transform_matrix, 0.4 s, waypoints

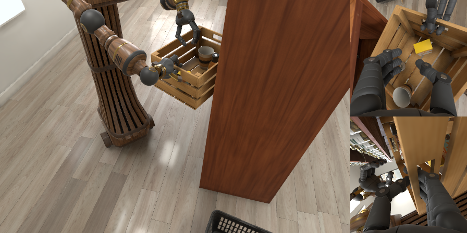R 543 168 1043, -47 83 -31, 0 -35 -94, 0, tips 0 -2 141, 23 -1 144, 0 10 148, -23 9 147. L 492 272 1097, 60 -12 -79, -63 -68 -37, 30, tips 0 25 145, 23 -23 147, 0 -23 146, -23 -23 146. Camera 1369 -329 1715, -58 35 -74, 51 86 0
right matrix: 0.882 -0.004 -0.472 0.543 0.440 -0.353 0.826 0.168 -0.169 -0.936 -0.310 1.043; gripper: 0.000; thumb: 0.000 -0.002 0.141; index: 0.023 -0.001 0.144; middle: 0.000 0.010 0.148; ring: -0.023 0.009 0.147
left matrix: 0.494 -0.629 0.601 0.492 -0.721 -0.682 -0.121 0.272 0.486 -0.373 -0.790 1.097; gripper: 0.030; thumb: 0.000 0.025 0.145; index: 0.023 -0.023 0.147; middle: 0.000 -0.023 0.146; ring: -0.023 -0.023 0.146

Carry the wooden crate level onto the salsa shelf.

right matrix: 0.882 -0.004 -0.472 0.543 0.439 -0.360 0.823 0.168 -0.173 -0.933 -0.316 1.046; thumb: 0.000 -0.005 0.141; index: 0.023 0.000 0.145; middle: 0.000 0.005 0.146; ring: -0.023 0.002 0.144
left matrix: 0.348 -0.860 0.373 0.418 -0.799 -0.480 -0.362 0.205 0.490 -0.172 -0.855 1.082; ring: -0.023 -0.024 0.146
